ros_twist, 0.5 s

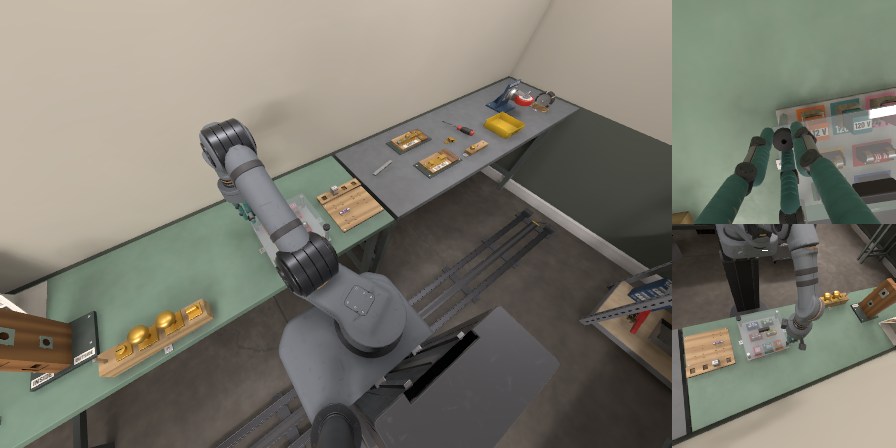R 643 100 93, -1 0 -100, 52 -86 0, 26. Base. Camera -1 129 840, 47 -32 -82, -56 -83 0

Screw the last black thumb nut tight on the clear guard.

twist: {linear: {x: 0.000, y: -0.001, z: 0.000}, angular: {x: 0.00, y: 0.00, z: 0.00}}
gripper: {position: 0.040}
cmd_vel: {linear: {x: 0.000, y: 0.000}, angular: {z: 0.000}}
